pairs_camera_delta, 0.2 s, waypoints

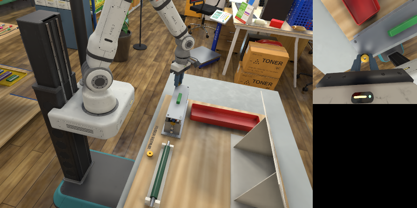R 112 -110 1092, -7 77 63, -64 45 -62, 23. Base. Camera 733, 7 -77 -63

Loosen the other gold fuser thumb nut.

position x=-2 y=-1 z=+0 rotation rx=+1.9 ry=-23.0 rz=-19.1 grip=-10
